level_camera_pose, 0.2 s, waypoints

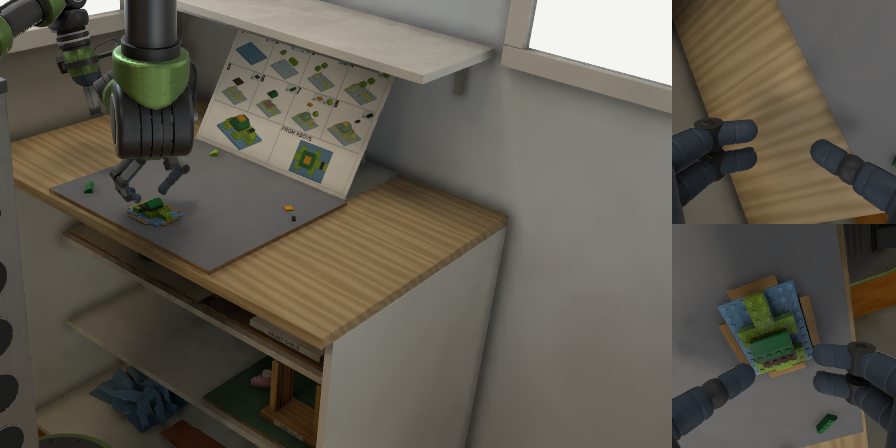R -286 735 1471, -14 99 8, -78 -6 -62, 41, tips 0 -30 130, 12 28 131, -12 28 131. L -419 638 1673, 12 87 49, 31 43 -85, 38, tips 0 28 130, 12 -27 131, -12 -27 130. Base. Camera 779, 4 46 89, 100 -8 0
R429684618486599508422494438041t500500500i500500500m500500500 L395660668512587549531543415038t500500500i500500500m500500500 B500500500

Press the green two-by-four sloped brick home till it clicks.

R425680608492600504436498423041i500499500m500499500 L395659668512587549531543415038
